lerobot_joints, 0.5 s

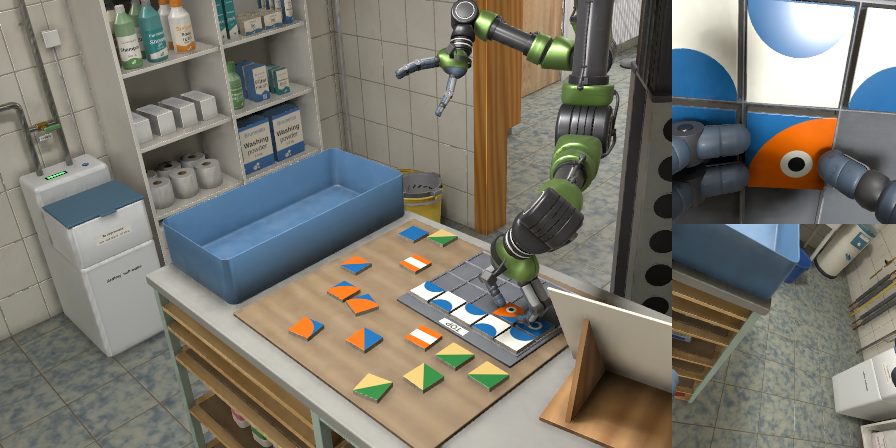R joints 17 -17 128 44 -111 0, 445 -162 196, 73 46 -50, 68 -45 58, 126, tips 0 -75 146, 12 74 147, -12 74 147. L joints 75 5 90 38 -111 71, 243 569 22, 1 -1 -100, 73 -69 1, 36, tips 0 27 129, 12 -26 130, -12 -26 130. Torso joints 784. Base. Camera 306 1659 815, 19 -86 -48, -98 -16 -10
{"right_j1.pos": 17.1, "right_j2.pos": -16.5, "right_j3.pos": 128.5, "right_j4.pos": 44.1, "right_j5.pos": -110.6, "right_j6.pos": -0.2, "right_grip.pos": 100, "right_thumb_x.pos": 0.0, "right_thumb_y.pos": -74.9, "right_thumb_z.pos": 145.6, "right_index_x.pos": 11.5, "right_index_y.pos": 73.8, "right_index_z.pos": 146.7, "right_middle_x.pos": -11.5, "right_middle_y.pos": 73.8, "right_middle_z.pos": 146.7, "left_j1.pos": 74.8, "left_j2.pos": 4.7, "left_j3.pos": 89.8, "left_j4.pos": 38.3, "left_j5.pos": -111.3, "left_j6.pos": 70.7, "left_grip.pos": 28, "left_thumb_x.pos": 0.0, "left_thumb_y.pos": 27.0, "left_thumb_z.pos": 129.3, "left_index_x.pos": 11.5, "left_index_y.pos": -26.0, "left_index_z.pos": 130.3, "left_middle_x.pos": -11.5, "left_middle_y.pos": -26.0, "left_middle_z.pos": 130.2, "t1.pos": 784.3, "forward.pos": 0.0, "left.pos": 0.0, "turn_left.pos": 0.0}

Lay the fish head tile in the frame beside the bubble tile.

{"right_j1.pos": 17.1, "right_j2.pos": -16.5, "right_j3.pos": 128.5, "right_j4.pos": 44.1, "right_j5.pos": -110.6, "right_j6.pos": -0.2, "right_grip.pos": 100, "right_thumb_x.pos": 0.0, "right_thumb_y.pos": -74.8, "right_thumb_z.pos": 145.6, "right_index_x.pos": 11.5, "right_index_y.pos": 73.6, "right_index_z.pos": 146.8, "right_middle_x.pos": -11.5, "right_middle_y.pos": 73.6, "right_middle_z.pos": 146.8, "left_j1.pos": 74.9, "left_j2.pos": 4.7, "left_j3.pos": 90.5, "left_j4.pos": 38.6, "left_j5.pos": -112.0, "left_j6.pos": 71.2, "left_grip.pos": 32, "left_thumb_x.pos": 0.0, "left_thumb_y.pos": 30.2, "left_thumb_z.pos": 129.6, "left_index_x.pos": 11.5, "left_index_y.pos": -28.9, "left_index_z.pos": 130.3, "left_middle_x.pos": -11.5, "left_middle_y.pos": -29.0, "left_middle_z.pos": 130.3, "t1.pos": 784.1, "forward.pos": 0.0, "left.pos": 0.0, "turn_left.pos": 0.0}
